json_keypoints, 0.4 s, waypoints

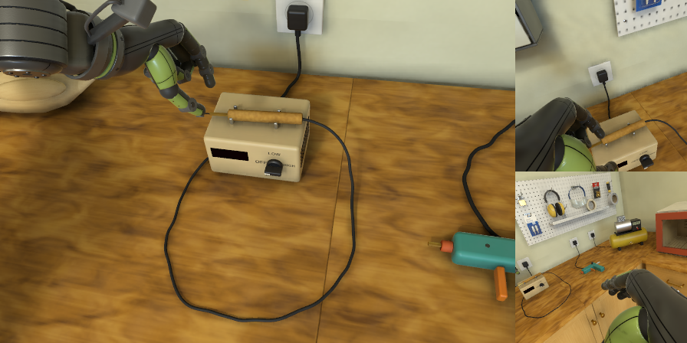R 391 -32 311, -29 73 -62, 87 47 15, 96, tips 15 -12 123, 21 106 124, 4 106 125, -13 107 122, -28 104 102. L 340 637 207, 42 7 -90, 0 -100 -8, 20, tips 15 -23 124, 15 -71 125, 7 -44 74, -10 -40 66, -21 -39 60. Camera 532 238 585, -20 59 -78, 97 22 -8
{"right": {"points": [425.8, -120.4, 385.3, 340.9, -59.5, 302.5, 441.9, -5.2, 320.1], "thumb": [14.9, -12.0, 123.1], "index": [21.1, 105.6, 124.2], "middle": [3.9, 106.3, 125.3], "ring": [-12.6, 106.7, 121.6], "little": [-28.2, 104.3, 102.2]}, "left": {"points": [289.7, 628.4, 315.9, 340.4, 617.0, 205.9, 340.3, 656.7, 209.0], "thumb": [15.3, -22.7, 124.1], "index": [15.4, -71.0, 125.0], "middle": [6.7, -43.9, 73.5], "ring": [-9.8, -39.8, 66.5], "little": [-21.0, -39.0, 59.7]}}

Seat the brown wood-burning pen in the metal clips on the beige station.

{"right": {"points": [425.6, -120.1, 385.4, 340.9, -59.2, 302.5, 441.9, -4.9, 320.3]}, "left": {"points": [278.9, 612.8, 325.6, 329.4, 600.7, 215.6, 329.4, 640.2, 218.4], "thumb": [15.4, -22.5, 124.0], "index": [14.9, -71.7, 125.0], "middle": [6.7, -44.1, 72.9], "ring": [-9.9, -39.8, 66.4], "little": [-20.9, -39.3, 59.5]}}
